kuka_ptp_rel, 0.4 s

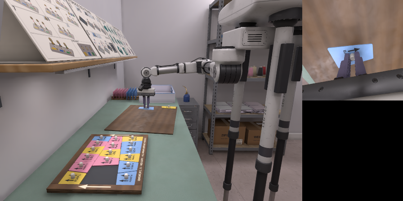R joints 93 90 -95 98 89 -84 -76, 621 -362 75, 1 -1 -100, 99 -14 1, 12. Torso joints 651. Base. Camera 554 872 410, 3 -97 -23, -100 -3 -1

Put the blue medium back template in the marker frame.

PTP_REL {A1 -6.34, A2 -1.71, A3 0.90, A4 11.31, A5 -2.36, A6 -1.68, A7 16.37}
GRIP(0.0)
